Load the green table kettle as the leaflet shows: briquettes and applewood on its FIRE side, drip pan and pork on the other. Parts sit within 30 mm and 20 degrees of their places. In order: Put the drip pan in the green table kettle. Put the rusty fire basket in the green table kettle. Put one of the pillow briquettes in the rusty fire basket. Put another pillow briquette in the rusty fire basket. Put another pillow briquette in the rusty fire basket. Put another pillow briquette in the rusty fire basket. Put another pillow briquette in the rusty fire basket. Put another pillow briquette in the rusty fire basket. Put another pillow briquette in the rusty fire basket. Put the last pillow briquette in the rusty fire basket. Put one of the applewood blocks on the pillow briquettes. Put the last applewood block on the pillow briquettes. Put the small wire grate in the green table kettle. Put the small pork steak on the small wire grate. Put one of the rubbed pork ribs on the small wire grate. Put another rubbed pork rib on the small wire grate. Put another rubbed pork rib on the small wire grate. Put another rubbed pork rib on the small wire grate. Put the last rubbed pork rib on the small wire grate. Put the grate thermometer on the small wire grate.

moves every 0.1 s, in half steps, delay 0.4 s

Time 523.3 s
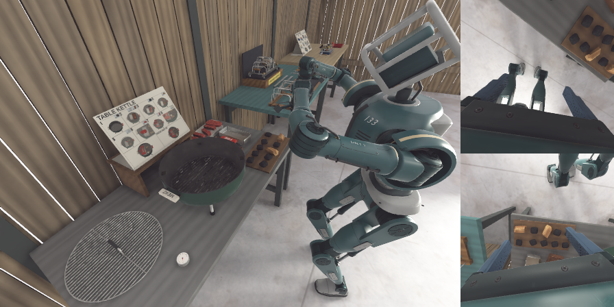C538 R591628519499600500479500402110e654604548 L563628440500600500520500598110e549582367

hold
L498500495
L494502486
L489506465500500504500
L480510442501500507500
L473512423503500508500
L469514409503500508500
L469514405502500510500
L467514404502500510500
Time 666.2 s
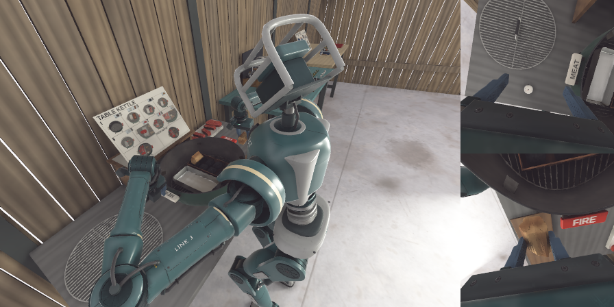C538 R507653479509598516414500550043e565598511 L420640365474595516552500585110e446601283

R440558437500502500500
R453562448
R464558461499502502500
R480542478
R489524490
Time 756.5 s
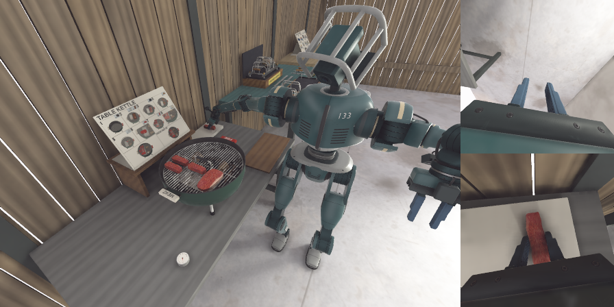C538 R446703605459584536545485588033e517628537 L613620325484595473585500447034e690598347

R480418447500474500500
R475416435499468502500e537442515
R472416429499466502500e533452510
R472416429500466500500e527460505
R472416429500464500500e519464503
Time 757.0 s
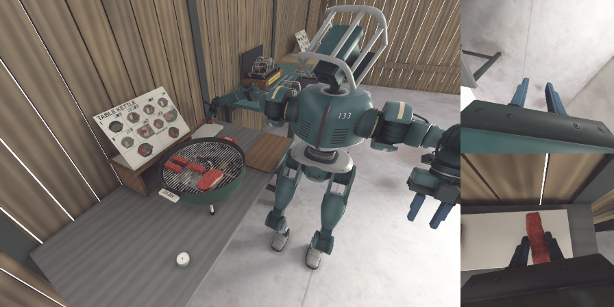C538 R444686600456584532537484592033e525614543 L613620325484595473585500447034e690598347

R474416430499464502500
R475416426499464502500
R477414427499466502500
R477416427500464500500
R477416427500464500500
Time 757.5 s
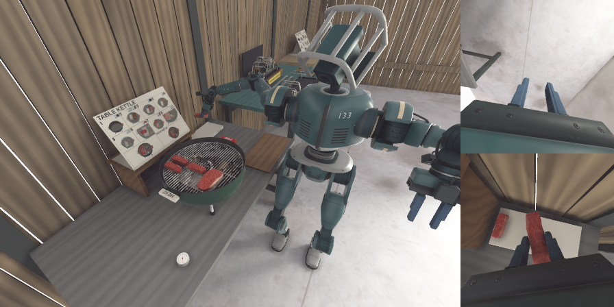C538 R436664581449584517507484598033e533600545 L613620325484595473585500447034e690597347

R479416428499464502500
R482416427499466502500
R482418427500466500500e482488495
R483424425500464500500e476488494
R485442425497464501500
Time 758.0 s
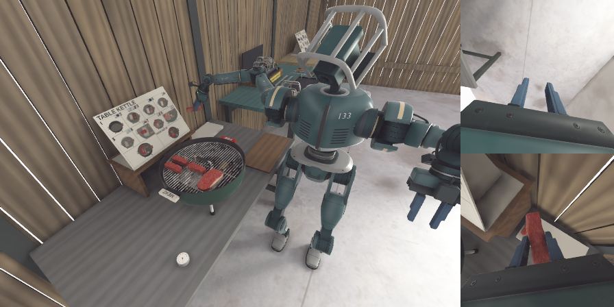C538 R430642561446584500475484595033e534592544 L613620325484595473585500447034e690598347

R486462423497464501500
R487484421500462500500
R489502422500462500500
R493514419500462500500
R493518419499462502500
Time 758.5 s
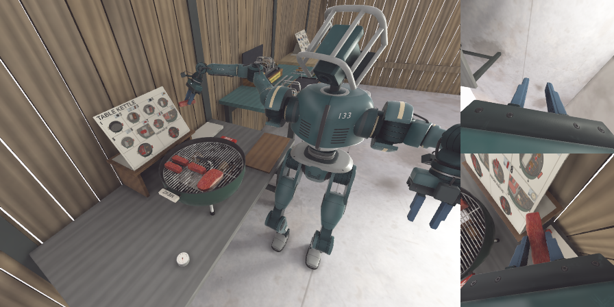C538 R426623541448584482446484583033e530587543 L613620325484595473585500447034e690597347

R494520420499462502500
R499520420500462500500
R501520421500462500500
R503520420500462500500
R503522420498462499500
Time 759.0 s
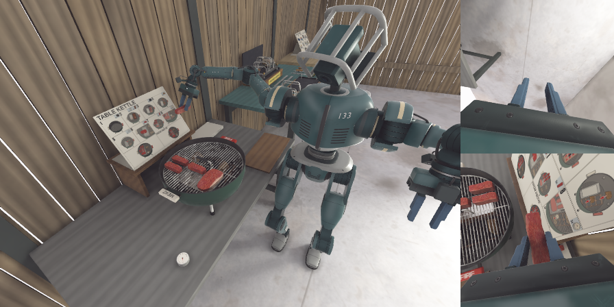C538 R424625520458584465421484559033e523590541 L613620325484595473585500447034e690598347

R505520421498462499500e466520487
R507520422500464500500e463520485
R510520421500464500500
R511520422500462500500
R513520423499462502500
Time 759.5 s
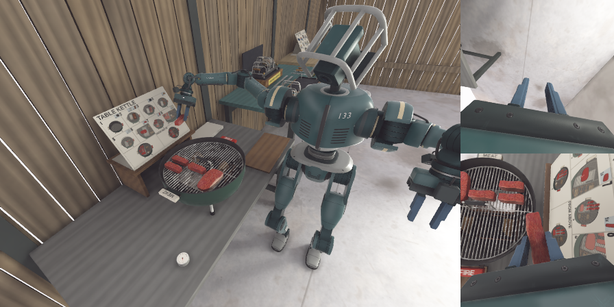C538 R424631498473584453405484527033e514593539 L613620325484595473585500447034e690598347

R514520422499462502500
R516520422500462500500
R516520422500462500500
R518520423500462500500
R519520424500462500500
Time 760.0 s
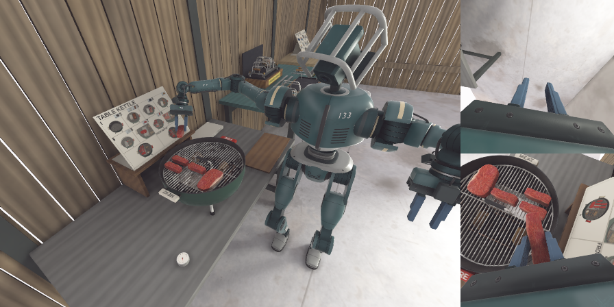C538 R427636480488584447401484497033e504597534 L613620325484595473585500447034e690597347

R519520424500462500500
R521520425498464499500
R521520425498464499500
R523520426500462500500
R524520424500462500500
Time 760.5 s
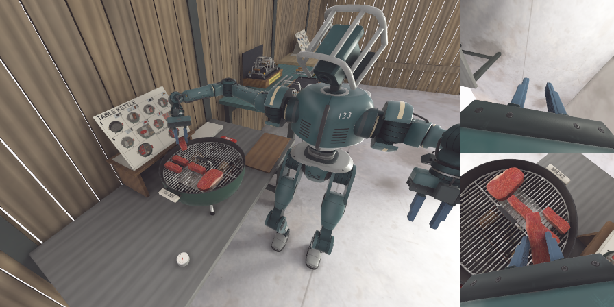C538 R432642457509584446410484459033e493599526 L613620325484595473585500447034e690597347

R521520425499464502500
R521520430499464502500
R519524442500470500500
R514526456500478500500
R509522473500488500500
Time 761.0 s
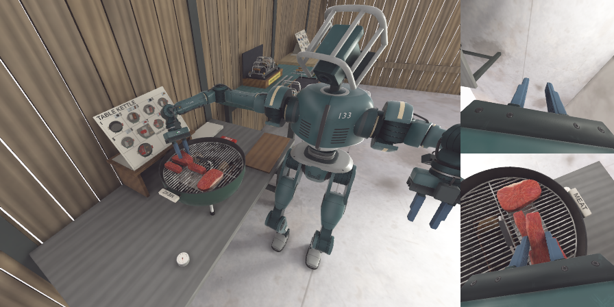C538 R438648436528583452429484431033e481602513 L613620325484595473585500447034e690597347

R504516488500494500500
hold
R500502500
hold
hold
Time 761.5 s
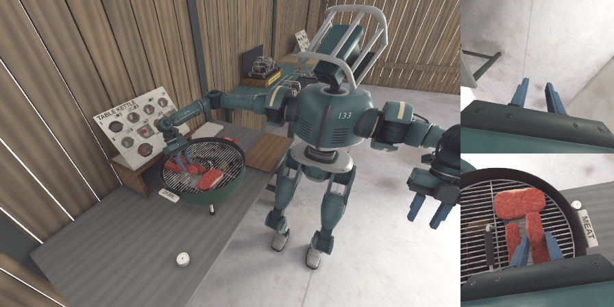C538 R442654424537584459445484418033e474604501 L613620325484595473585500447034e690597347

R500506500
R499514502
R499522502502500501500
R497526501
R499528502
R499526502
R500520500
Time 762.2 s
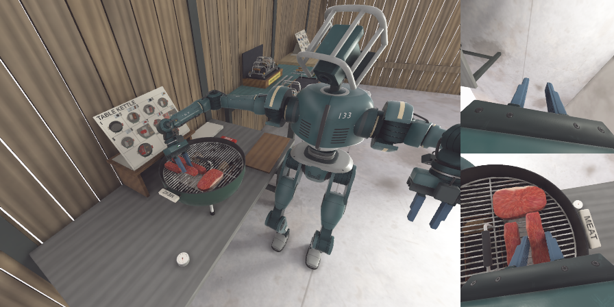C538 R442656424537584460446484417033e474605501 L613620325484595473585500447034e690597347

R500514500
hold
hold
hold
R501500498500500500510
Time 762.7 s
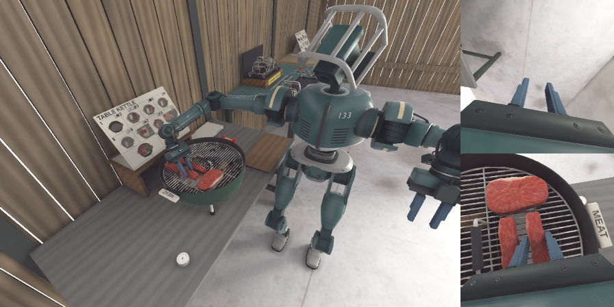C538 R442663425537584460446485417033e474606500 L613620325484595473585500447034e690597347

hold
R500500500
hold
R500496500
R500488500
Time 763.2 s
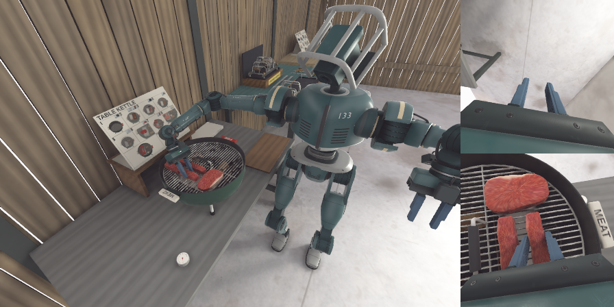C538 R442664425537584460446485417037e474606500 L613620325484595473585500447034e690597347

R500472500
R501454503
R504444509503504499500
R507444517505508498500
R512454529508516497506
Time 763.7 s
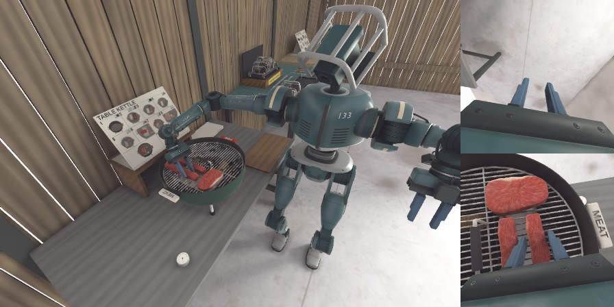C538 R442662425537584460446485417043e474606500 L613620325484595473585500447034e690597347

R514468541513524498500
R518480552516530495500
R520486556516534495500e531494552
R520490558516534495500e534498552
R520490558515534497500
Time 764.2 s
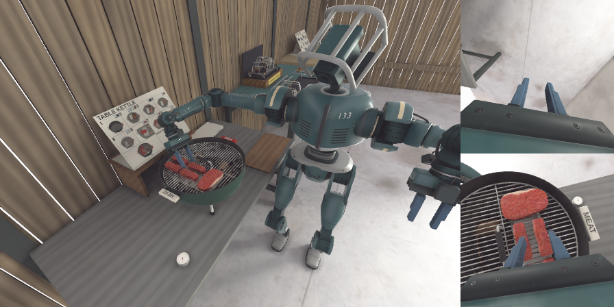C538 R443649429534586461438489422049e476603504 L613620325484595473585500447034e690597347

R518490557515534497500
R518492557515536497500
R516492556515536497500
R515492558513536498500
R513490557513536498500
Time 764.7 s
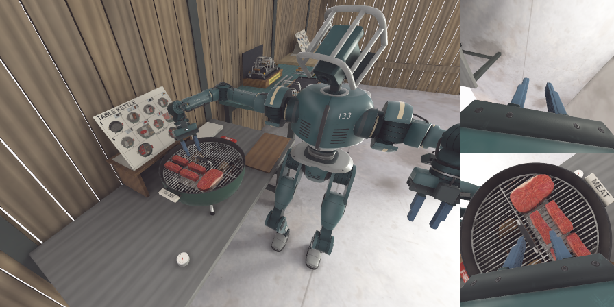C538 R448645444525590464417501444049e485601518 L613620325484595473585500447034e690598347

R511490556513536498500
R510492555510536498500e542496531
R509492557510536498500
R507492556510536498500
R505492555509536500500
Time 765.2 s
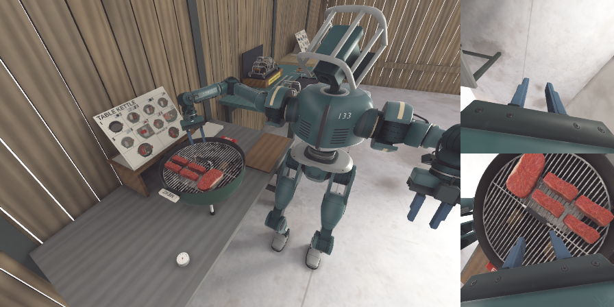C538 R452642460516594469403508476049e496598529 L613620325484595473585500447034e690598347

R503490554509538500500
R501490555507538499500
R499492554506538501500
R497492553506538501500e537494515
R495490554504538502500e536500514
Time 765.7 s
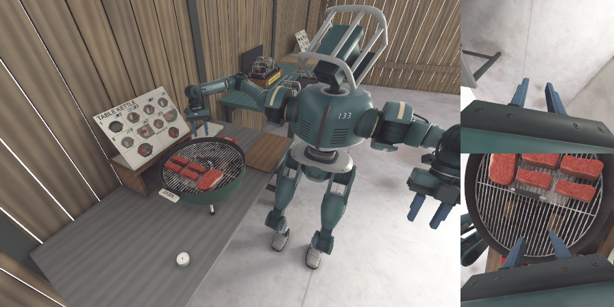C538 R454640474506596473401509510049e508596536 L613620325484595473585500447034e690598347

R492490554504538502500
R490492553504538502500
R489492551504538502500
R487490552503538504500
R484490552501538503500
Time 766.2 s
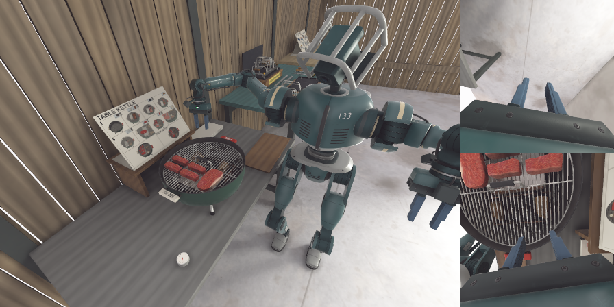C538 R453637489496597477411507545049e518594541 L613620325484595473585500447034e690598347

R482490552500538504500
R480490551500538504500
R478490551500538504500
R473490551498538504500e508500502
R474492550497538505500e504506502
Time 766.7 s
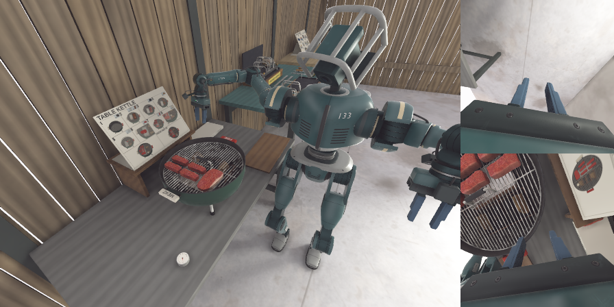C538 R450635503487597482432504573049e526591542 L613620325484595473585500447034e690598347

R472492549497538505500e500500500
R470490550496538507500
R468488549495536506500
R468490549495536506500
R466490548494538508500
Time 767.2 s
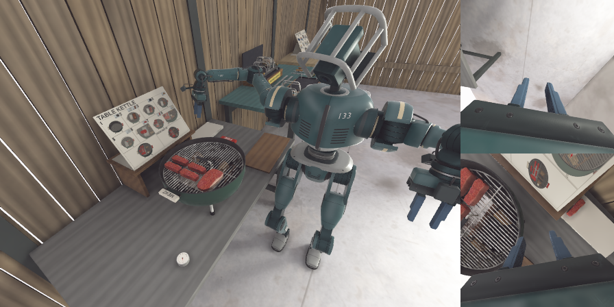C538 R444633515478597486458503591049e529590543 L613620325484595473585500447034e690598347

R463490549494538508500
R462488548494536508500
R462490548492536507500
R462492548491536509500
R463506544491534509500e483516498
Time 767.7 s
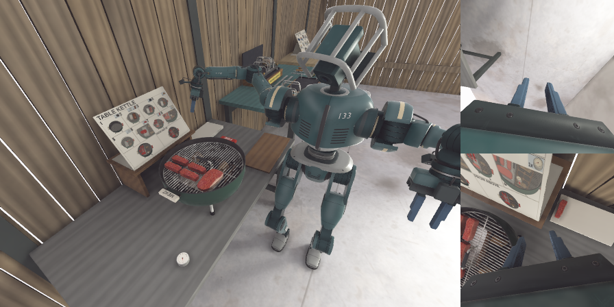C538 R435630530467594491495508600049e528589543 L613620325484595473585500447034e690598347

R466526539492530507500e485524499
R470552532495524506500
R477578526495518506500
R482596522495516506500
R482602522495516504500
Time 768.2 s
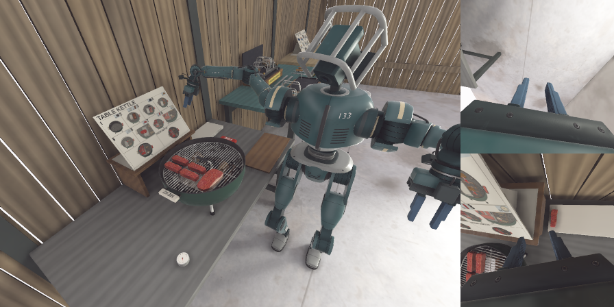C538 R425629542458591495526517595049e523589541 L613620325484595473585500447034e690598347

R479598523495518504500
R475590525493520505500
R478584525493518505500e480548492 Le500500500
R484582518495514504500
R490582511498508504500
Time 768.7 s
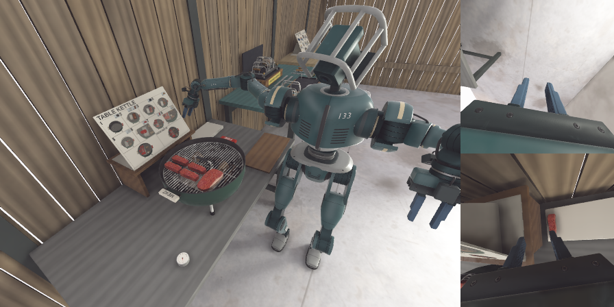C538 R418652549454589498541523588049e520598542 L613620325484595473585500447034e690598347

R496582503499504502500
R500564500
R500530500
hold
hold
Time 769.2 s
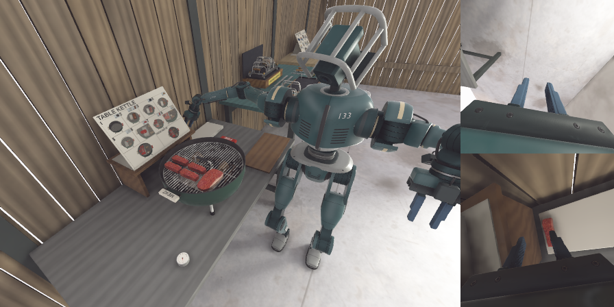C538 R414674554450587500550529581049e514609539 L613620325484595473585500447034e690598347

hold
R500528500
R501552498
R500546500
R502526501
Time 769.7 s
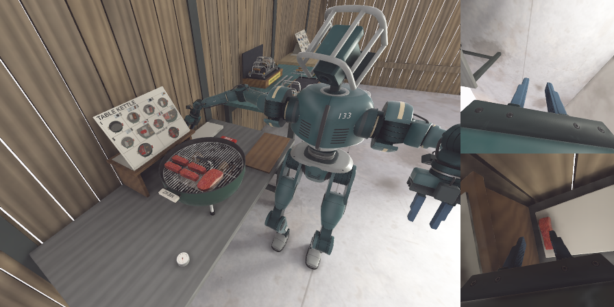C538 R414680554450587500551529581049e513613538 L613620325484595473585500447034e690598347

R502512501
hold
hold
hold
R498506499
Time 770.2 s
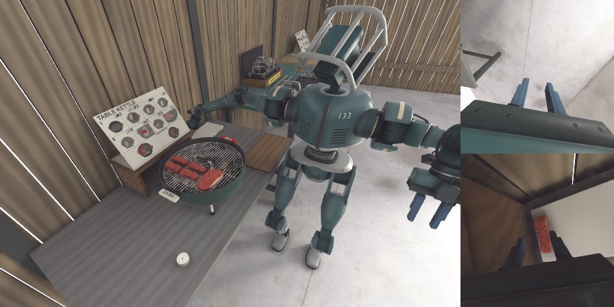C538 R414689554450587500551529581049e511617537 L613620325484595473585500447034e690598347

R498516499
R496528498
R496536498e490528488
R496536498
R500532500
R500526500
